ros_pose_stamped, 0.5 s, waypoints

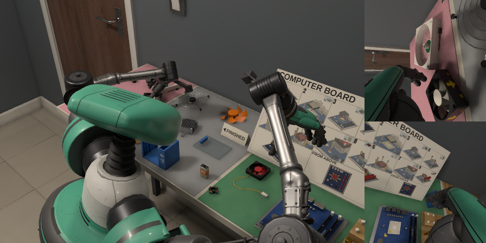R 501 -104 279, -1 0 -100, 100 0 -1, 96, tips 15 -12 123, 21 106 124, 4 106 125, -13 107 122, -28 104 102. L 391 650 48, -52 32 -79, -51 -86 0, 93, tips 15 7 124, 24 -101 125, 6 -100 126, -10 -40 66, -22 -39 60. Base. Camera -46 -697 901, 32 75 -58, 91 -41 -3
right_pose: {position: {x: 0.5010, y: -0.1036, z: 0.2792}, orientation: {x: -0.707, y: -0.708, z: 0.003, w: 0.002}}
right_gripper: {position: 0.0960}
right_thumb: {thumb_x: 0.0150, thumb_y: -0.0120, thumb_z: 0.1231}
right_index: {index_x: 0.0211, index_y: 0.1056, index_z: 0.1242}
right_middle: {middle_x: 0.0039, middle_y: 0.1063, middle_z: 0.1253}
right_ring: {ring_x: -0.0125, ring_y: 0.1067, ring_z: 0.1216}
right_little: {little_x: -0.0282, little_y: 0.1044, little_z: 0.1022}
left_pose: {position: {x: 0.3915, y: 0.6503, z: 0.0477}, orientation: {x: -0.913, y: 0.250, z: 0.311, w: 0.088}}
left_gripper: {position: 0.0929}
left_thumb: {thumb_x: 0.0152, thumb_y: 0.0073, thumb_z: 0.1242}
left_index: {index_x: 0.0239, index_y: -0.1008, index_z: 0.1255}
left_middle: {middle_x: 0.0059, middle_y: -0.1004, middle_z: 0.1255}
left_ring: {ring_x: -0.0100, ring_y: -0.0398, ring_z: 0.0663}
left_little: {little_x: -0.0215, little_y: -0.0388, little_z: 0.0601}
base: {forward: 0.0000, left: 0.0000, turn_left: 0.000}

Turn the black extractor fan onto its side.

right_pose: {position: {x: 0.5013, y: -0.1029, z: 0.2789}, orientation: {x: -0.707, y: -0.708, z: 0.003, w: 0.002}}
left_pose: {position: {x: 0.4002, y: 0.6508, z: 0.0213}, orientation: {x: -0.912, y: 0.254, z: 0.311, w: 0.089}}
left_gripper: {position: 0.0812}
left_thumb: {thumb_x: 0.0153, thumb_y: 0.0001, thumb_z: 0.1243}
left_index: {index_x: 0.0239, index_y: -0.0947, index_z: 0.1255}
left_middle: {middle_x: 0.0058, middle_y: -0.0952, middle_z: 0.1255}
left_ring: {ring_x: -0.0101, ring_y: -0.0403, ring_z: 0.0662}
left_little: {little_x: -0.0211, little_y: -0.0388, little_z: 0.0604}
